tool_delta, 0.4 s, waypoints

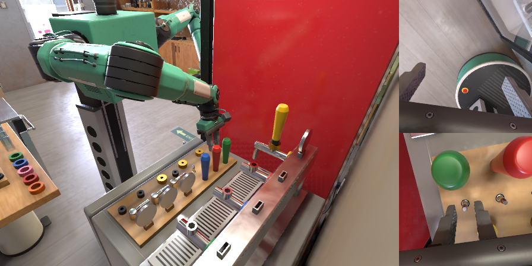R 54 515 693, 15 98 -14, -66 -1 -75, 26. L 54 599 1249, 0 100 -1, 2 -1 -100, 110. Base. Camera 1431, 0 55 84, 100 1 0

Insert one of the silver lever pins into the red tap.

R494498527501500500500 L500500500 B500500500
